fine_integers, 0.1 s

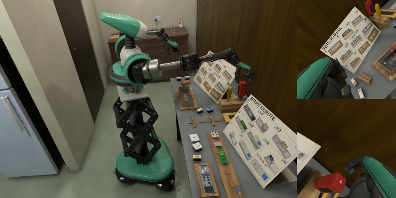R 708 -273 245, -5 -23 -97, 96 -27 1, 67, tips 15 6 125, 23 88 125, 6 88 125, -10 40 66, -21 39 60. L 410 254 289, -1 0 -100, -91 42 1, 7, tips 17 -31 106, 18 -63 108, 7 -43 74, -10 -40 66, -21 -39 60. Base. Camera -162 -1321 993, 16 81 -56, 96 -26 -10
70782,-27332,24451,23737,17966,-2734,6734,1520,582,12479,2345,8814,12544,609,8818,12528,-967,3992,6625,-2078,3943,5971,41006,25388,28871,16943,-26378,-44,708,1746,-3104,10641,1808,-6276,10820,658,-4347,7364,-998,-4021,6605,-2113,-3885,5977,0,0,0

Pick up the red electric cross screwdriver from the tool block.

71064,-27160,21815,23733,17839,-2805,6496,1520,682,12479,2345,8614,12544,609,8518,12528,-971,3996,6680,-2051,3945,5981,41046,25401,28846,16939,-26373,-45,716,1748,-3098,10642,1808,-6268,10813,658,-4351,7378,-1004,-4031,6552,-2084,-3876,5983,1,-7,-2
